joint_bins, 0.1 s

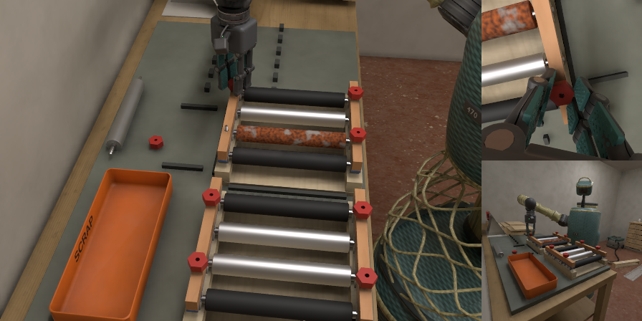R joints 128 50 61 114 -68 -83 -158, 658 -223 129, 0 1 -100, 56 -83 -1, 27. Torso joints 432. Base. Camera 977 692 814, -25 -68 -69, -94 34 0

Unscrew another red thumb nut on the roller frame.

130 127 126 129 127 129 138 87 128 128 128 128
